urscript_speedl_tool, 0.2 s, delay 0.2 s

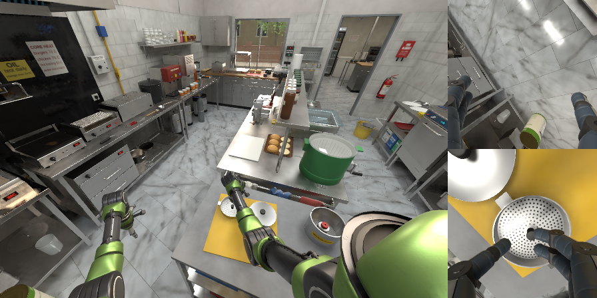R 85 849 630, 0 100 -1, -71 0 -70, 29, tips 0 -24 146, 12 23 146, -12 22 146. L -472 807 463, -19 88 44, 34 48 -81, 126, tips 0 75 145, 12 -74 147, -12 -74 147. Base. Camera 1816, 0 59 81, 100 0 0

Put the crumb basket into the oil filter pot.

speedl(in_tool([0.000, 0.000, 0.000, 0.00, 0.00, 0.00]), a=5) # right
rq_move(195) # right
set_thumb([0.000, 0.000, 0.000]) # right
set_index([0.000, 0.000, 0.000]) # right
set_middle([0.000, 0.000, 0.000]) # right
speedl(in_tool([0.000, 0.000, 0.000, 0.00, 0.00, 0.00]), a=5) # left
rq_move(0) # left
set_thumb([0.000, 0.000, 0.000]) # left
set_index([0.000, 0.000, 0.000]) # left
set_middle([0.000, 0.000, 0.000]) # left
set_base([0.000, 0.000, 0.00])
